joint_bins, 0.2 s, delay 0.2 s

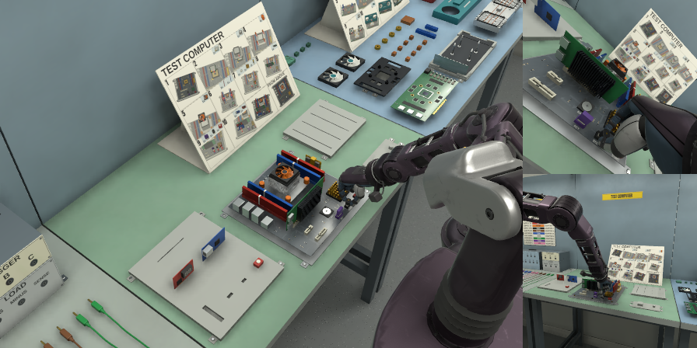R joints 71 79 -123 80 91 -2 7, 405 -489 30, 1 0 -100, 100 -5 1, 3, tips 13 29 104, 13 50 105, 5 38 53, -9 36 47, -18 35 43. Torso joints 796. Base. Camera 43 357 1043, 41 -56 -72, -80 -60 0

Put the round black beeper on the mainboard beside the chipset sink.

128 128 128 128 126 128 130 20 128 123 129 128 133 129 128 128 128 128 128 128 128 128 128 128 128 128 128
